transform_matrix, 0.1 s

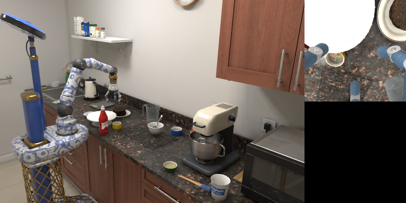R 515 50 202, 0 0 -100, 97 -23 0, 84, tips 0 -56 147, 41 23 147, -40 23 147. Base. Camera -676 -1717 871, 65 70 -31, 74 -68 1
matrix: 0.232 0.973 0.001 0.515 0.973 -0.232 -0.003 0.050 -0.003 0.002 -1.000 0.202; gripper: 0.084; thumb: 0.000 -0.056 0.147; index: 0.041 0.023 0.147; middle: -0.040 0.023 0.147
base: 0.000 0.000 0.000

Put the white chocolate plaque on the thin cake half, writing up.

matrix: 0.033 0.999 -0.010 0.471 0.999 -0.033 -0.008 0.011 -0.008 -0.010 -1.000 0.229; gripper: 0.075; thumb: 0.000 -0.047 0.147; index: 0.038 0.021 0.146; middle: -0.037 0.021 0.146
